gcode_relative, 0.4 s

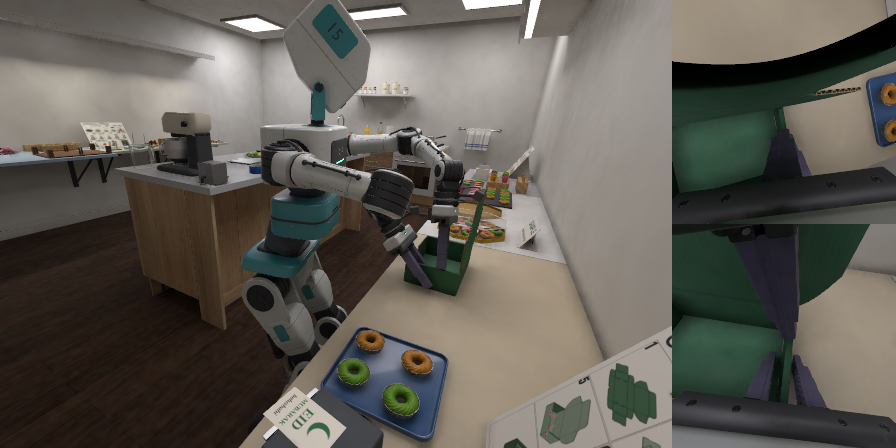R 456 -134 843, 65 -19 -74, -28 -96 0, 30. L 483 -139 903, 5 -25 -97, -29 -93 22, 0. Base. Camera 374 -955 1290, -22 91 -34, 97 25 4

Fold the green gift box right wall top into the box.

T1 G91 G1 X-1.6 Y0.8 Z13.1 A0.7 B2.3 C0.0 S29.7
T2 G91 G1 X2.6 Y12.9 Z41.1 A0.9 B-0.3 C0.0 S15.0
